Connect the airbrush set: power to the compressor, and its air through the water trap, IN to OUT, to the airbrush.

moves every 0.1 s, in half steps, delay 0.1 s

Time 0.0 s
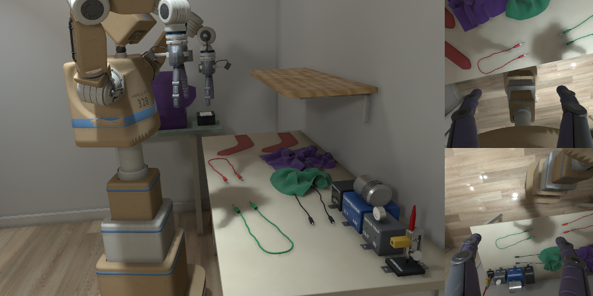C519 R469544503500600500508500600126t500426646i500574647e416477488 L487561591500600500492500400126t500575646i500426647e458487640

R498498503 L498498503
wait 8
Rt500501500i500499500 L498498506
R498498503t500512500i500488500 L499498522
R498502503 L499498542
R498502503t500511499i500489499 L502498564
R498502503t500507499i500490499e499498502 L504498581e509486572
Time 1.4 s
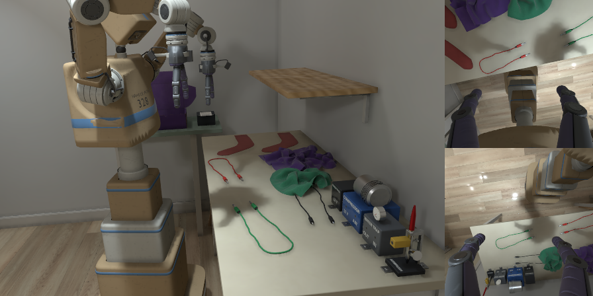C519 R469545503500600500508500600110t500437646i500563647e416477487 L487561596500600500491500400126t500575646i500426647e460485648

R498504503t500506500i500489500 L503498595e500482583
Rt500506500i500488500 L502496600e496486585
R496502502t500506500i500488499 L503496592e495494576
R497504500t500507500i500488495e500498503 L504498581
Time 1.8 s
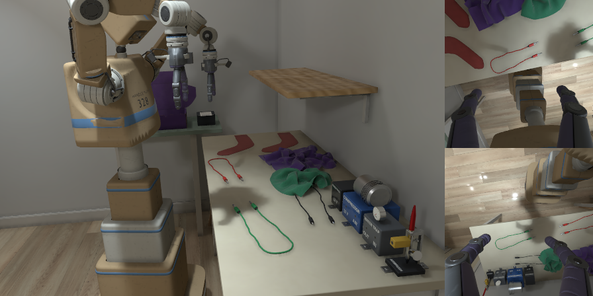C519 R469546503500600500509500600089t500444646i500550647e416478487 L488561616500600499491499400126t500575646i500426647e460482667

R497504500t500507500i500488490e499496504 L502498564
R498502503t500508500i500487485e500498503 L501498548
Rt500508497i500489488 L500498527
Rt500508494i500489493
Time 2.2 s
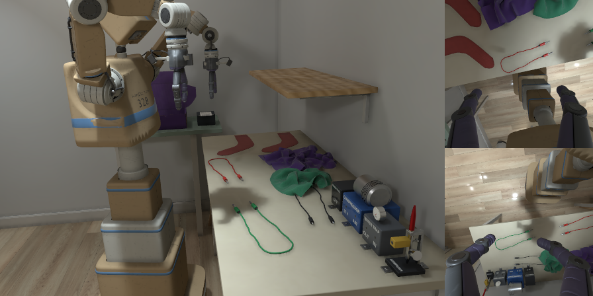C519 R469547503500600500508500600064t500453646i500534635e415477487 L489561628500600500492500400126t500575646i500426647e459482675

R497498500t500508491i500490498
Rt500512487i500495500
Rt500511490i500495500
Rt500509493i500496500
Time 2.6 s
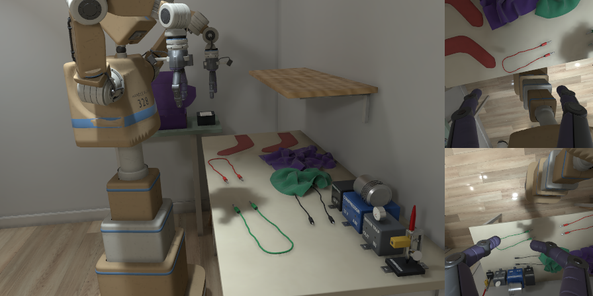C519 R469547503500600500508500600041t500466634i500524631e415477487 L489561628500600500492500400126t500575646i500426647e459482675

Rt500506498 L496496505
R495494504t500505499
Rt500505500 L495496504
Rt500505499i500498499
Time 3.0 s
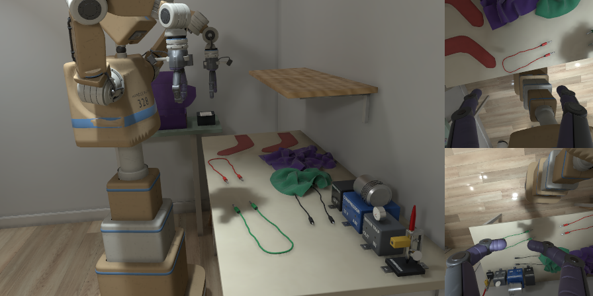C519 R469547503500600500509500600029t500474630i500520631e415477487 L489561628500600500492500400126t500575646i500426647e458482675

R498498503t500509497i500489495
Rt500500499i500498499
Rt500500501i500502501 B501498501
Rt500498502 B504493507
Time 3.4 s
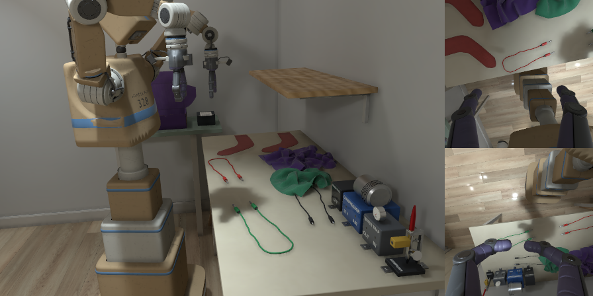C519 R469547504500600500509500600018t500480628i500515628e415477487 L489561628500600500492500400126t500575646i500426647e458482675

B510483516
B515473524
B521464532
B526457540
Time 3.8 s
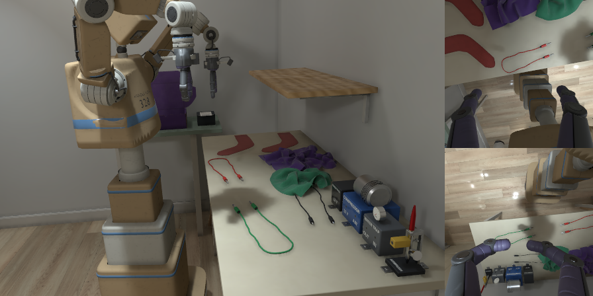C519 R478547499500600500503500600024t500479630i500520630e428477478 L491561625500600500497500400126t500575646i500426647e458482668

B530450546
B533445550
B535442553
B535443553
